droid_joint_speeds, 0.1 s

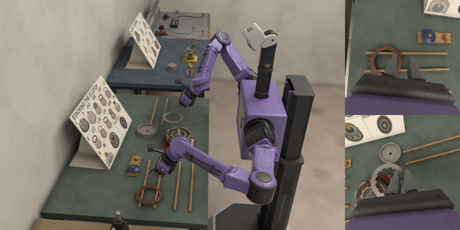R joints 142 39 57 135 58 83 75, 452 -121 120, 62 -7 -78, -10 -99 1, 14. L joints 139 88 46 126 56 73 11, 509 336 68, 57 -9 -82, -17 -99 0, 30. Torso joints 616. Base. Camera 332 1481 1065, 7 -85 -52, -100 -8 1

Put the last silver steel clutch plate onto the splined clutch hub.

[-0.09, -0.54, 0.33, -0.18, 0.13, 0.09, 0.17, 1.00, 0.00, 0.00, 0.00, 0.00, 0.00, 0.00, 0.01, 0.68, 0.000, 0.000, 0.000, 0.00]
